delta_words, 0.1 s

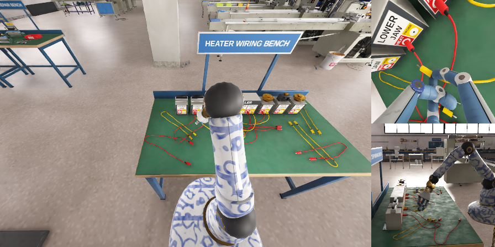R 99 641 595, -15 87 46, 27 49 -83, 14, tips 0 29 101, 7 2 142, -8 4 143. Base. Head 0 49. Camera 711, 0 75 66, 100 0 0

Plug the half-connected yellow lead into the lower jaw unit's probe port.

R right 8 down 8 away 29 cw 16 tipright 1 close 14t500500500i489499494m511498494 B500500500
